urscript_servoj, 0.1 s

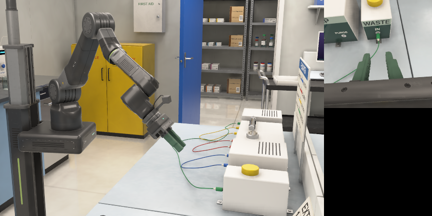R joints 42 53 62 48 32 113, 633 -465 188, 72 -12 -68, -17 -99 0, 28. Torso joints 481. Base. Camera 702 -1670 598, -11 97 -22, 99 11 1
servoj([0.7417, 0.9198, 1.0853, 0.8371, 0.5616, 1.9749])
rq_move(190)
set_torso([0.481])
set_base([0.000, 0.000, 0.0000])

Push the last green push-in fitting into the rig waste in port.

halt
